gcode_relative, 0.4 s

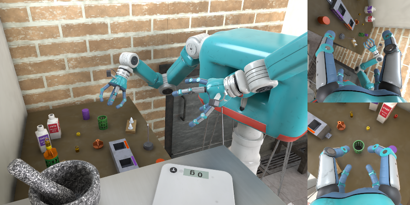R 406 -450 101, 64 18 -74, -30 -83 -46, 59, tips 0 -36 123, 36 0 123, 0 36 123, -36 0 123. L 350 -38 251, 33 -77 -54, 80 -7 59, 126, tips 0 73 123, 73 0 123, 0 -73 123, -73 0 123. Base. Camera 850 390 587, -57 -68 -46, -77 64 0

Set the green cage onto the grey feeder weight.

T1 G91 G1 X24.3 Y7.4 Z5.6 A-0.3 B-0.4 C-7.0 S59.6
